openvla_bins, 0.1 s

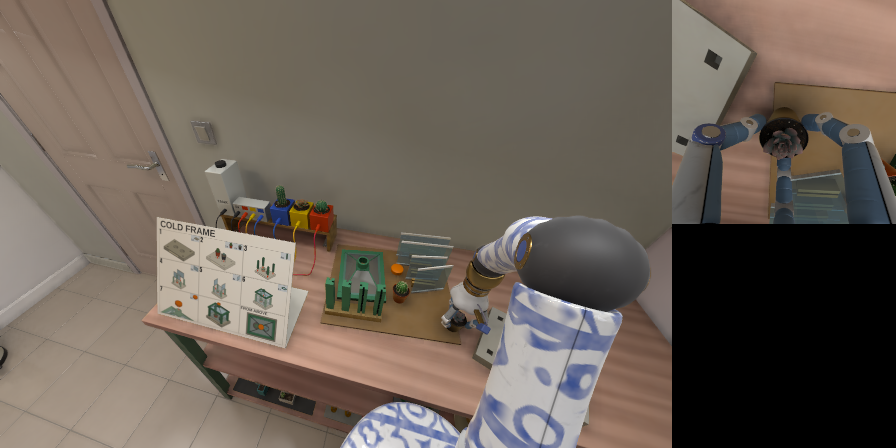R 350 274 717, 0 77 64, -83 -36 43, 47, tips 0 -31 147, 27 16 146, -27 16 147. Base. Camera 722, 0 -77 -64

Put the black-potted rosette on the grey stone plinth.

129 124 125 128 128 128 57 128 128 128 128 128 128 128 128 128 128 128 128
